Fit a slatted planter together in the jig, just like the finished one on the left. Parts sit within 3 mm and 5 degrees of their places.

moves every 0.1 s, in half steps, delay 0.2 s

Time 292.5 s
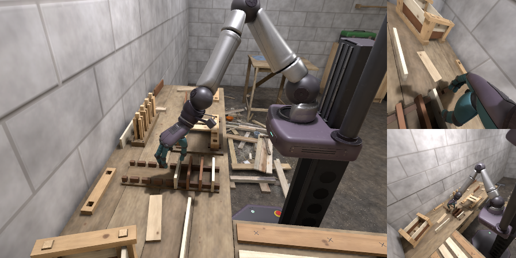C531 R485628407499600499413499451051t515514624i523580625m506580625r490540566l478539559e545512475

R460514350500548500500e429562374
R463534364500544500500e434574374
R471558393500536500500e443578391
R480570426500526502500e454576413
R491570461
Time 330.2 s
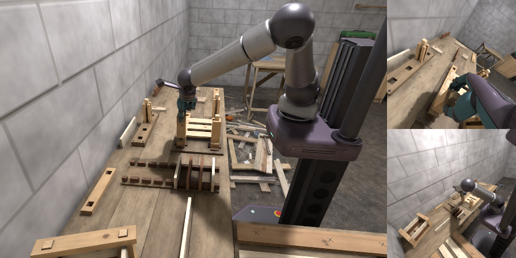C531 R490617469489599501507500600031t515524624i524570625m506569625r490543556l478542551e559518399

R502512502
R502514502
R502512502
hold
hold
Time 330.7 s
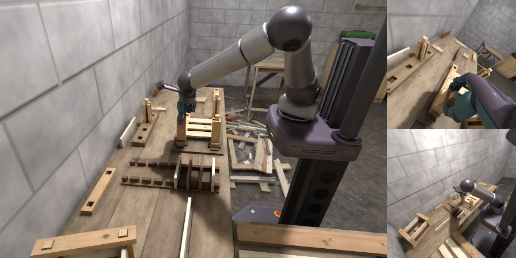C531 R490619469489599501507500600031t515524624i524570625m506569625r490543556l478542551e557519399

hold
R502502502t500509498i500496499m500495499
Rt500501500i500500501m500500501
R502500502t500498500i500502500m500502500
Rt500496500i500504500m500504500
R502498502t500495500i500506499m500506499r500499502l500499501
Rt500495500r500498506l501498505
R502496502t500498500i500502500m500503500r500499505l500499504
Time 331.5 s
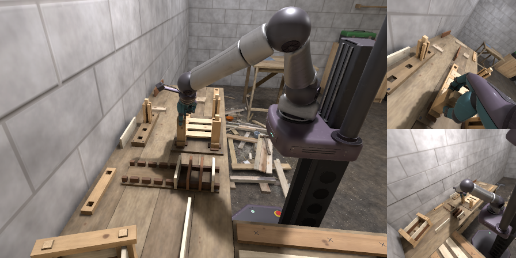C531 R490620469489599501507500600036t515521624i524572625m506572625r490543556l478542551e557519399

Rr500499503l501498504
Rr500500502l500499504
Rr500500502l501499504
R502496502r500500502
R502476502r500500502
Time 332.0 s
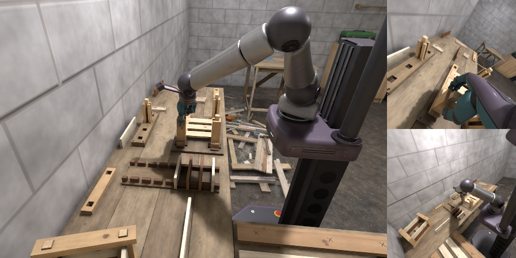C531 R490620469489599500507500600044t515517624i524576625m506577625r490541561l479539556e557519399

R503452504500498500500t500506500i500494500m500494500r500499503l500500501
R502420516502492500500t500512500i500488500m500488500
R503404536502484500500t500503500i500499500m500499500
R503420578504468497500t501508499i500497500m500497499r500501499l500501499
R504454619504452497500t500503500i500496500m500496500r500500501l500501500
